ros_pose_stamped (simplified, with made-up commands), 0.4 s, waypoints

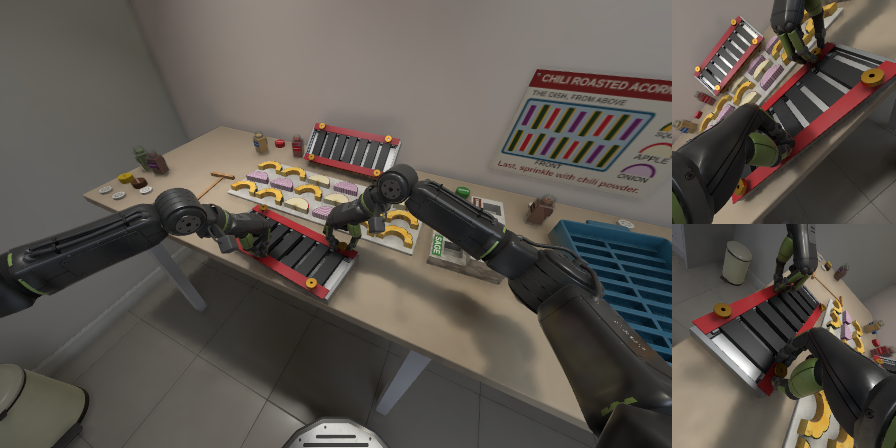R 510 -17 46, -1 -1 -100, 31 95 -1, 21, tips 15 28 125, 24 63 126, 7 65 125, -10 40 66, -21 39 60. L 487 186 43, 1 0 -100, -76 65 -1, 0, tips 15 -43 123, 23 -49 125, 6 -49 124, -10 -43 56, -21 -41 51. Base. Head 0 44. Camera 101 0 512, 72 0 -69, 0 -100 0
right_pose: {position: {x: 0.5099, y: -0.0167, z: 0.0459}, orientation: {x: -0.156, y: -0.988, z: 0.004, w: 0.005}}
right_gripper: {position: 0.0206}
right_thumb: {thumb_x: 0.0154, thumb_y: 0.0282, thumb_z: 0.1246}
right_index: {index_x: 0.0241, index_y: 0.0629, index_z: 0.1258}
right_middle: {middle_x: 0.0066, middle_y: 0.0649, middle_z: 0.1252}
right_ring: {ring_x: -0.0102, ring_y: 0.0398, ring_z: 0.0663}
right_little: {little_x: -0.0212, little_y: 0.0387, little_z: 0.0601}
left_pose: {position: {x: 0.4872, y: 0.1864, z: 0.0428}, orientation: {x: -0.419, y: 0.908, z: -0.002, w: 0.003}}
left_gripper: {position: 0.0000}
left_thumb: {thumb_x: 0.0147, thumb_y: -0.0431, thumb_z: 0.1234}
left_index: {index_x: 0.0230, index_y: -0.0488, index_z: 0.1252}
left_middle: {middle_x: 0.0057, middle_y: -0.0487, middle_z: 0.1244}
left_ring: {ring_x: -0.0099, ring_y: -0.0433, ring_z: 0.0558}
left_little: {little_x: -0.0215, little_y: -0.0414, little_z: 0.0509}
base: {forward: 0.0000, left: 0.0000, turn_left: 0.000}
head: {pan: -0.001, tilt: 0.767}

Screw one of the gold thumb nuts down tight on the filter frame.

right_pose: {position: {x: 0.5104, y: -0.0173, z: 0.0432}, orientation: {x: -0.157, y: -0.988, z: 0.005, w: 0.002}}
right_gripper: {position: 0.0018}
right_thumb: {thumb_x: 0.0185, thumb_y: 0.0613, thumb_z: 0.1098}
right_index: {index_x: 0.0207, index_y: 0.0453, index_z: 0.1184}
right_middle: {middle_x: 0.0056, middle_y: 0.0493, middle_z: 0.1179}
right_ring: {ring_x: -0.0101, ring_y: 0.0402, ring_z: 0.0620}
right_little: {little_x: -0.0202, little_y: 0.0387, little_z: 0.0568}
left_pose: {position: {x: 0.4866, y: 0.1892, z: 0.0286}, orientation: {x: -0.419, y: 0.908, z: 0.004, w: -0.001}}
left_thumb: {thumb_x: 0.0169, thumb_y: -0.0553, thumb_z: 0.1189}
left_index: {index_x: 0.0214, index_y: -0.0432, index_z: 0.1233}
left_middle: {middle_x: 0.0059, middle_y: -0.0438, middle_z: 0.1222}
left_ring: {ring_x: -0.0101, ring_y: -0.0431, ring_z: 0.0557}
left_little: {little_x: -0.0217, little_y: -0.0415, little_z: 0.0520}
base: {forward: 0.0000, left: 0.0001, turn_left: 0.000}
head: {pan: 0.009, tilt: 0.767}
